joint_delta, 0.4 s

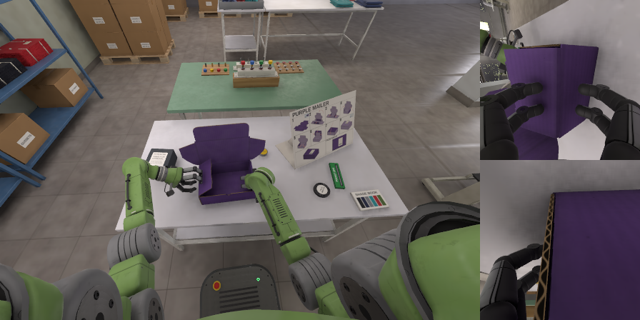R joints -13 -34 65 63 15 -77 -54, 527 -121 16, 50 0 -87, 0 100 0, 5, tips 19 -11 129, 18 10 129, -18 10 128, -18 -11 129. L joints 17 -4 60 30 97 -127 -58, 512 124 81, 0 -81 -58, 0 58 -81, 48, tips 18 32 131, 18 -32 131, -18 -32 130, -18 32 131. Torso joints 708. Base. Head -7 53. Camera 105 -8 766, 60 -7 -80, -12 -99 0

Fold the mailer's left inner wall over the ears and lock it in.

R499494488506486526495495t500503499i500495497m500496498r500506497 L462466531539442524530501t500500501i500499500m500499501r500500500 B500500500
